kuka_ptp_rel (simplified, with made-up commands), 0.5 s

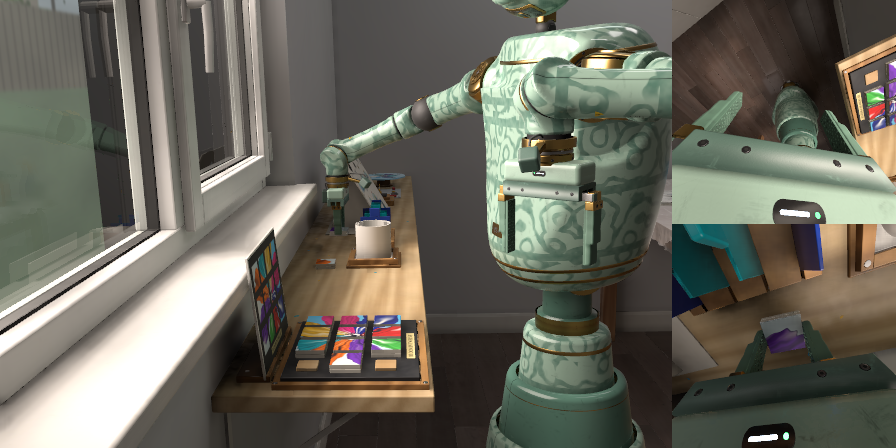R joints 40 76 -55 56 -110 79 151, 353 -675 56, 0 0 -100, 32 95 1, 49. L joints 102 107 -95 135 -127 112 -153, 259 436 240, 0 0 -100, 57 -82 0, 110. Torso joints 368. Base. Camera 696 1330 480, -16 -97 -20, -98 17 -4

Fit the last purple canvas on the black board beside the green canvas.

R: PTP_REL {A1 3.92, A2 14.19, A3 3.81, A4 32.06, A5 -5.11, A6 11.74, A7 -24.99}
R: GRIP(39.5)
L: PTP_REL {A1 0.00, A2 -0.12, A3 0.01, A4 -0.01, A5 -0.01, A6 0.04, A7 0.09}
